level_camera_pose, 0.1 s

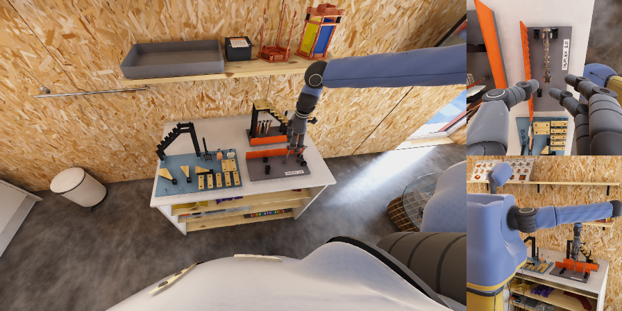R 301 644 591, 0 100 0, 5 0 -100, 34, tips 0 -22 177, 15 48 181, -15 20 178. Head -9 52. Camera 837, 0 79 62, 100 1 0
R575661398500600500505500400034t500500500i500500500m500500500 E500500

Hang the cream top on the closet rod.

R562661399500600499489499401036t500500499i500505499
